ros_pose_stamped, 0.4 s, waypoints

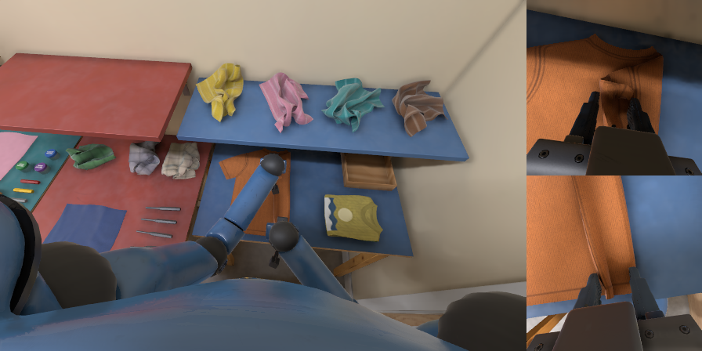R 346 -26 830, 37 0 -93, 1 -100 0, 41. L 609 21 834, 55 1 -83, 1 -100 0, 40. Base. Camera 98 7 1601, 51 6 -86, 11 -99 0
right_pose: {position: {x: 0.3457, y: -0.0260, z: 0.8301}, orientation: {x: -0.982, y: -0.005, z: -0.189, w: 0.001}}
right_gripper: {position: 0.0405}
left_pose: {position: {x: 0.6087, y: 0.0212, z: 0.8335}, orientation: {x: -0.957, y: -0.002, z: -0.289, w: 0.002}}
left_gripper: {position: 0.0402}
base: {forward: 0.0000, left: 0.0000, turn_left: 0.000}

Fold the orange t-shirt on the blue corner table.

right_pose: {position: {x: 0.3427, y: -0.0229, z: 0.8512}, orientation: {x: -0.982, y: -0.005, z: -0.189, w: 0.001}}
left_pose: {position: {x: 0.6043, y: 0.0275, z: 0.8545}, orientation: {x: -0.949, y: -0.003, z: -0.317, w: 0.001}}
